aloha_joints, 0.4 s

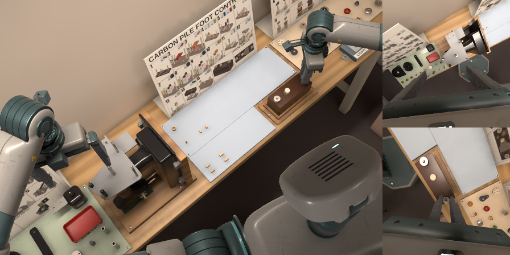R joints 75 50 -74 111 -98 97 167, 564 -277 77, 0 0 -100, 95 -30 0, 22. L joints 163 74 -123 117 -55 115 -134, 361 451 400, 0 0 -100, 0 -100 0, 128. Torso joints 622. Base. Camera -54 238 1260, 44 -7 -90, -33 -94 -9
[2.844, 1.290, -2.149, 2.048, -0.968, 2.002, -2.346, 1.00, 1.308, 0.876, -1.299, 1.939, -1.706, 1.690, 2.907, 0.17, 0.622, 0.000, 0.000, 0.000]

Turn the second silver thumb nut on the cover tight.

[2.844, 1.290, -2.149, 2.048, -0.968, 2.002, -2.346, 1.00, 1.311, 0.877, -1.305, 1.939, -1.705, 1.688, 2.762, 0.29, 0.622, 0.000, 0.000, 0.000]
